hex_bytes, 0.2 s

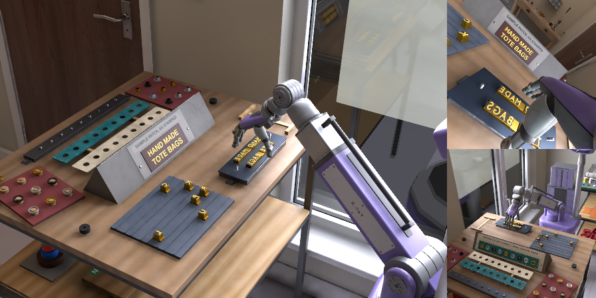R 93 976 1479, 7 100 0, -85 6 52, 93, tips 15 -10 122, 21 104 119, 4 106 123, -13 105 119, -28 101 98. Base. Camera 1021, 1 55 83, 100 -1 0

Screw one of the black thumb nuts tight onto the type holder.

7FE7FA71C800800800000800800800800800800800800800800800800800800800800800800
